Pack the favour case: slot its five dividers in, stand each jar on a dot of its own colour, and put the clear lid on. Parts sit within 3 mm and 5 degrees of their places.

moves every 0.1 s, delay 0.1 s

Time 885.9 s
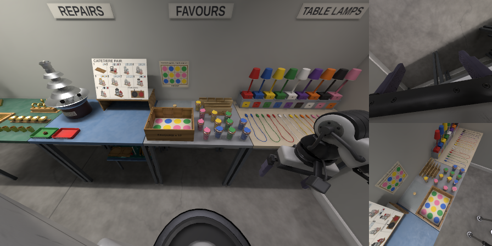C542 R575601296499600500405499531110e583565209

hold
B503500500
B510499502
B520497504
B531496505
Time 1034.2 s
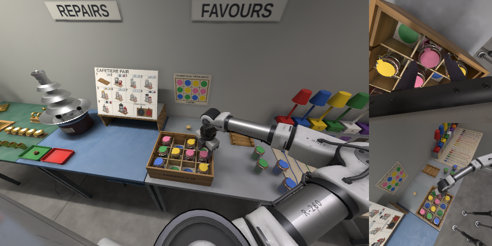C542 R524632345499600500561500421054e584555279

R544483493500485500504e512502464
R556496491500481500500
R558501491500480500500
R559504491500480499500
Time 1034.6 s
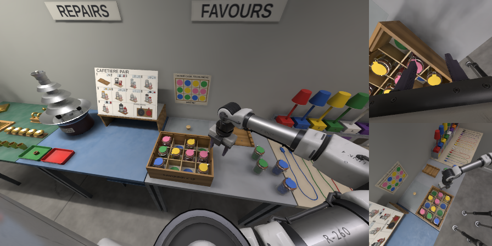C542 R543628342499600500578501438058e589557264

R558505491500480499504
R558504491500480500500
R558504491500480500500
R558504490500480500500
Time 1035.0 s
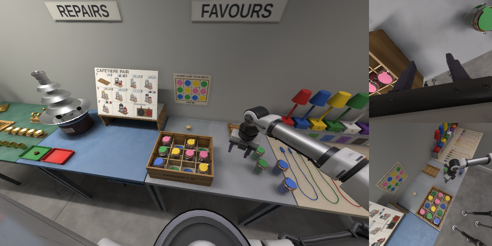C542 R567630338499600500592501461062e591561251

R558505491500480499500
R554507491500483499500
R548509493500487499503
R538510494500493500500
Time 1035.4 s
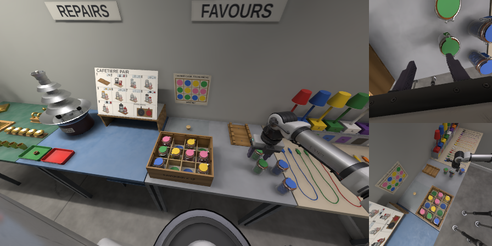C542 R588633335499600500599501484062e592565245

R527509496500497500500
R514506497
R505502499
hold
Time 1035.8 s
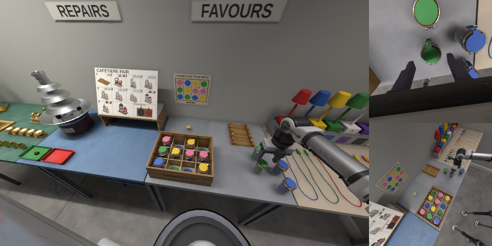C542 R596635334499600500599501486065e592567243

R500500501
hold
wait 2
R500507500
R500515500
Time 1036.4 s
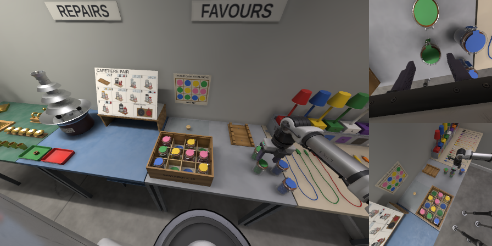C542 R596636334499600500599501486065e592567244

R500522500
R500523499500501499500
R500521499
R499516500
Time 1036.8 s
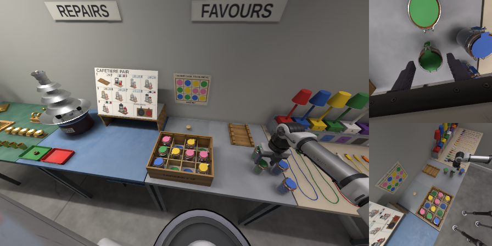C542 R596645334500600500599500485065e593571244

R500509500
hold
hold
R500500500500500500474
hold
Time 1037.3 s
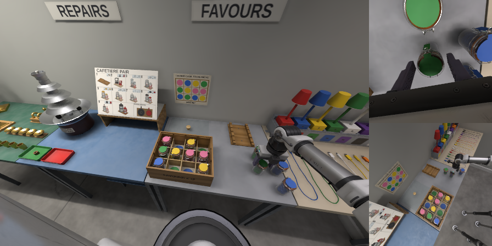C542 R596647334500600500599500485065e593572244

hold
hold
hold
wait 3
R500491500e500500500
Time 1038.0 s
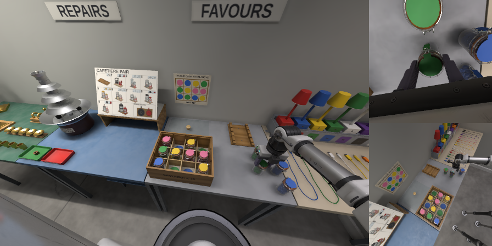C542 R596647334500600500599500485049e593572244

R500479500
R500465500
R499456500
R497449500
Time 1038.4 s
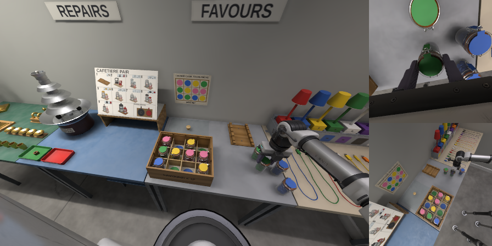C542 R596635334500600500599500485049e592567243

R493447500500501500500
R480453500500504500500
R466462500500508500500
R454478500500510500500
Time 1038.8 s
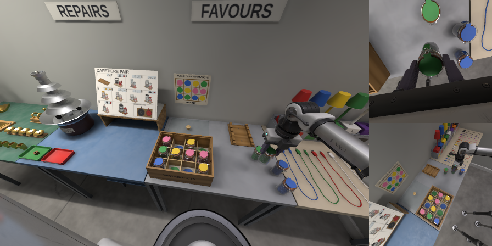C542 R588616334500600500598500480049e590557243

R448490499500511500500
R444498499500512501500
R443499500500512501500
R443500500500512501500
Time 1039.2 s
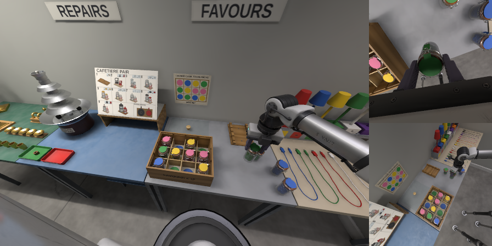C542 R567614333500600500594500465049e589552245

R444501499500512500500e497492518
R444501499500512500500e501505523
R444500499500512501500e500505527
R444499500500512501500e497497530
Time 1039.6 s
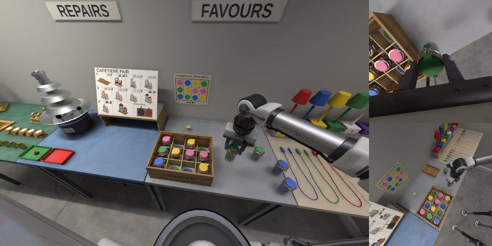C542 R544614333500600500586500450049e588551254

R444499499500512500500e493491533
R444500500500512500500e495502539
R444501500500512501500e493503541
R444500500500512501500e489499543
